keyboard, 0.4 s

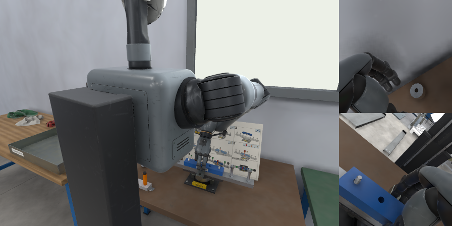R 168 545 804, -1 100 0, -45 0 -89, 43, tips 17 16 124, 26 76 125, 6 76 125, -14 42 57. L -15 586 1276, -1 100 1, -37 1 -93, 47, tips 17 -15 123, 26 -79 125, 6 -78 125, -13 -40 67. Base. Camera 648, 0 31 95, 100 1 0

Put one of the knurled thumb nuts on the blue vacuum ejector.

R> r5 z11 thumb -1 0 0 index 1 2 0 middle 0 2 0 ring 0 -2 7
